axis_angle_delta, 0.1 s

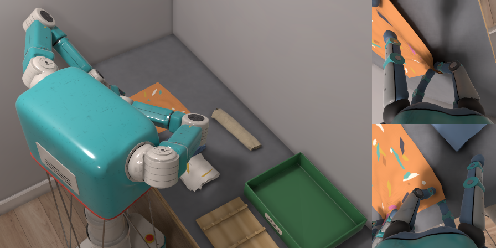R 308 82 28, 37 -7 -93, -92 9 -37, 0, tips 0 -4 123, 85 0 117, 0 8 125, -81 0 119. L 357 274 21, 46 -13 -88, -88 8 -47, 1, tips 0 9 121, 85 0 117, 0 -6 119, -82 0 119. Base. Camera -490 -829 1484, 49 43 -76, 67 -74 2

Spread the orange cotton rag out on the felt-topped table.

right position: -0.1 -0.1 0.1; rotation: -0.03 1.00 0.00 0.5; gripper: 3.1; thumb: 0.0 -1.9 0.1; index: 0.9 0.0 -0.7; middle: 0.0 1.6 -0.2; ring: -1.3 0.0 -0.9
left position: -0.1 0.1 0.1; rotation: 0.43 0.90 0.00 0.5; gripper: 3.2; thumb: 0.0 1.4 0.2; index: 0.9 0.0 -0.7; middle: 0.0 -1.8 0.4; ring: -1.1 0.0 -0.8
base: 0.0 0.0 0.0
